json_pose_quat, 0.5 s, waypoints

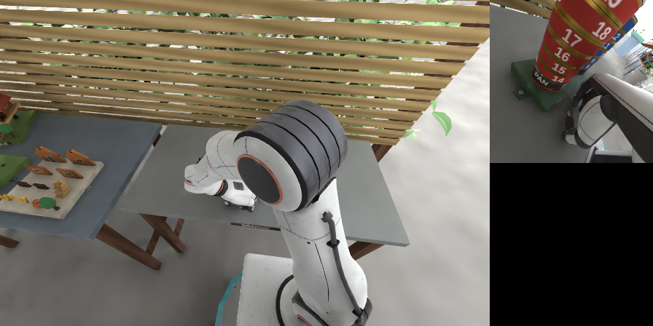R 398 227 -1, 0 0 -100, 35 -94 0, 15, tips 24 41 154, 25 92 156, 9 62 104, -14 57 93, -30 56 83. Base. Camera 17 167 736, 63 8 -77, 12 -99 0
{"arm": {"position": [0.398, 0.227, -0.001], "rotation": [0.000, -0.984, -0.177, -0.002], "gripper": 0.015, "thumb": [0.024, 0.041, 0.154], "index": [0.025, 0.092, 0.156], "middle": [0.009, 0.062, 0.104], "ring": [-0.014, 0.057, 0.093], "little": [-0.030, 0.056, 0.083]}, "base": [0.000, 0.000, 0.000]}

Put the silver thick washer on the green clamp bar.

{"arm": {"position": [0.399, 0.228, -0.003], "gripper": 0.008, "thumb": [0.024, 0.046, 0.155], "index": [0.025, 0.088, 0.157], "middle": [0.009, 0.062, 0.106], "ring": [-0.014, 0.057, 0.094], "little": [-0.029, 0.056, 0.084]}}
